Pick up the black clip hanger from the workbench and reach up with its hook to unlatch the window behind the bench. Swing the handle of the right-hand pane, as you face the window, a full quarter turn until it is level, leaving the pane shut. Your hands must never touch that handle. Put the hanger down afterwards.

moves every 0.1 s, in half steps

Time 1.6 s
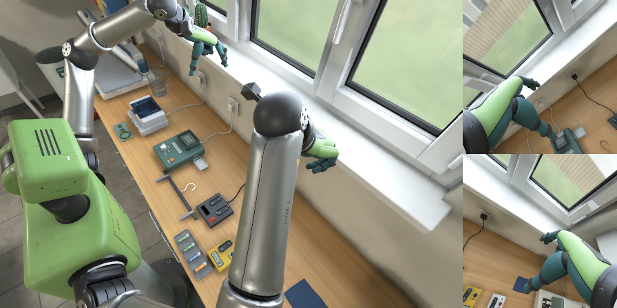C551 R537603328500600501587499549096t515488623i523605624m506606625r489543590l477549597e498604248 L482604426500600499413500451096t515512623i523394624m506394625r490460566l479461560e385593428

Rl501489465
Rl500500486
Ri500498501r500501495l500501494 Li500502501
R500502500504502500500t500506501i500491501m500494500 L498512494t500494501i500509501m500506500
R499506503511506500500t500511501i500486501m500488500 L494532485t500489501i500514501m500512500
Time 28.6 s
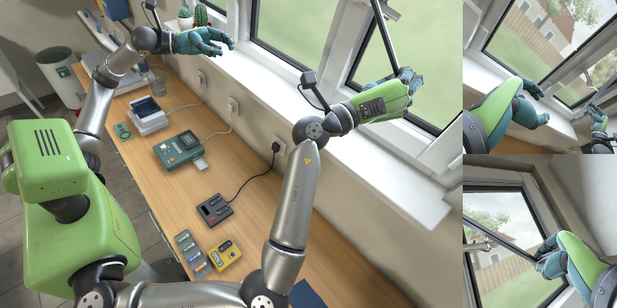C551 R586566357566502575559437450004t510534623i520552624m504553624r490543556l478542551e515632270 L495579412582512445444500417036t515479624i524428625m507428626r490460565l479461559e383628450

R515454483483500485500
R511468489490500491500
R508482494494500496500
Rt507535485
hold
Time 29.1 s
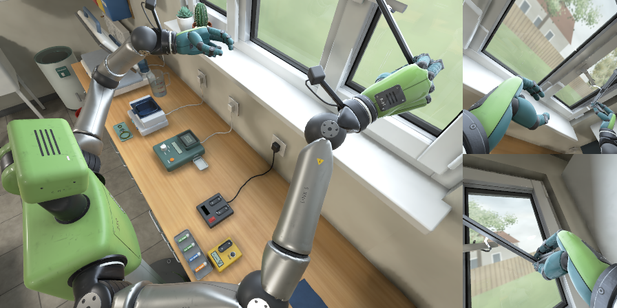C551 R588560355567505575554428457004t511533623i520552624m504553624r490543556l478542551e513628269 L495579412582512445444500417036t515479624i524428625m507428626r490460565l479461559e383628450

hold
R506494498
R506490498
R506488498499500498500
R506488498497500497500t508535484i499484492m500485491
R506488498
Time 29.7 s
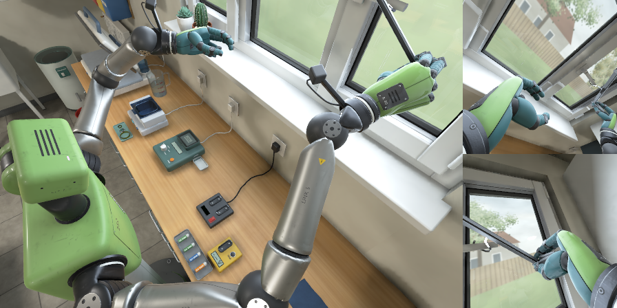C551 R588559354567505574553426458004t511533624i522552624m505553624r490543556l478542551e513627269 L495579412582512445444500417036t515479624i524428625m507428626r490460565l479461559e383628450

R506488498499500498500i498485493
R503488501498500496500i496489494
R503488501497500497500
R503486501
R503486501499500498500
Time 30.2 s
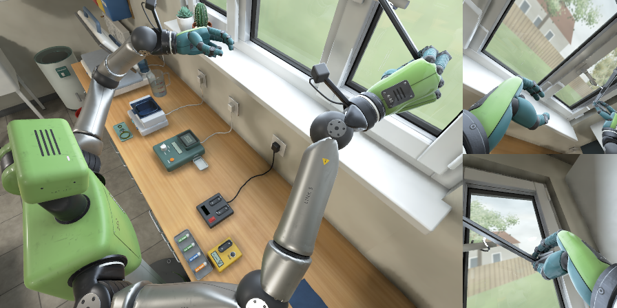C551 R589557354567506574552424460004t513533624i525551624m508553624r490543556l478542551e513626268 L495579412582512445444500417036t515479624i524428625m507428626r490460565l479461559e383628450

R503486501498500496500
R501500502500500500500
Rt507536483
Rt506536482i495485493
hold
